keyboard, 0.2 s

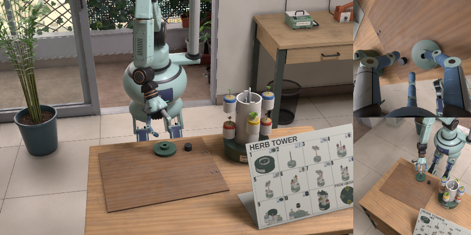R -73 1031 1589, 34 85 -40, -53 52 67, 60, tips 0 -38 146, 33 19 147, -33 19 147. Base. Camera 1142, -1 52 85, 100 2 0

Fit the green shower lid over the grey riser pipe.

> a4 f3 w1
